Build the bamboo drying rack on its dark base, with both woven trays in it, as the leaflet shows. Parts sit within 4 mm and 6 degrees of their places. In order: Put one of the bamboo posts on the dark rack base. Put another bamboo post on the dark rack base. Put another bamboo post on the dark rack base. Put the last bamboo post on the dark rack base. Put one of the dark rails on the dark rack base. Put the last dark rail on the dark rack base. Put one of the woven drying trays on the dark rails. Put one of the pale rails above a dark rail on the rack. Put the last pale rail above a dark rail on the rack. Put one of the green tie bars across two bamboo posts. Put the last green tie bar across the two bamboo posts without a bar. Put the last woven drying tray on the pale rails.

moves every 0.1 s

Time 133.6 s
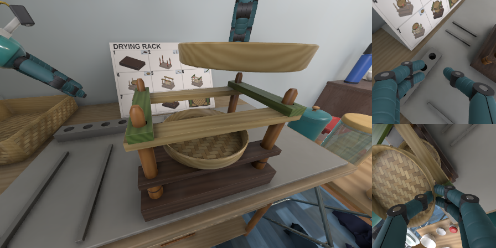C533 R522500319491597476530526592000t500493645i512507646m488507646e591461297 L433524321541577548577499436031t500524645i512476646m488476647e376472227 E484533

R469502503500481500500e464493511
R470505502500482500500e466490508
R473509502500484500500e469497506
R483517501500490500500e481506504
R493520501500495501500
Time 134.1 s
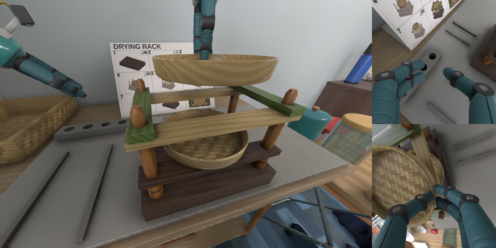C533 R508504320499597474503526597000t500493645i512507646m488507646e574460301 L432524321541577548577499436031t500524645i512476646m488476647e376473227 E484533

R498514500
R500504500
hold
hold
R500509498
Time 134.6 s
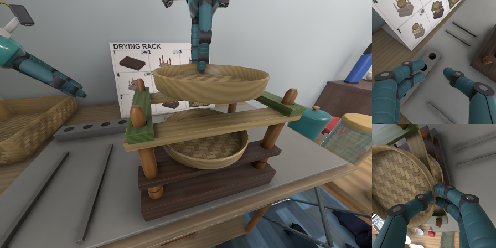C533 R507509320498597474500526597000t500493645i512507646m488507646e574462301 L432524321541577549577499436031t500524645i512476646m488476647e376472227 E484533

R499518496499500500500
R499519497
R500515499
R500508499
hold
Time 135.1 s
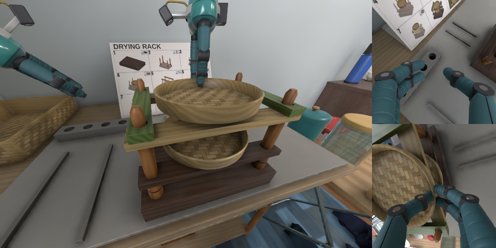C533 R507516319498597474500526597000t500493645i512507646m488506646e574466301 L432524321541577549577499436031t500524645i512476646m488476647e376472227 E484533

hold
hold
R500504499502500500500
R500503499504499500500
hold
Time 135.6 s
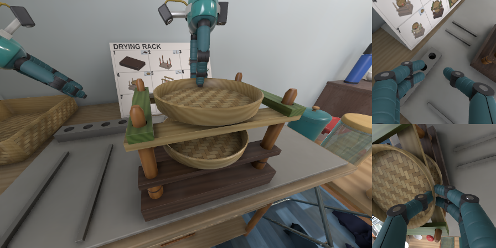C533 R506516319498597477499523597000t500493645i512507646m488506646e575465301 L433524321541577548577498436031t500524645i512476646m488476647e376473227 E484533

R501503500501500500500
hold
hold
Rt500520489i500484492m500485493
Rt500507497i500494498m500495498
R500500500t500499500i500501500m500501500
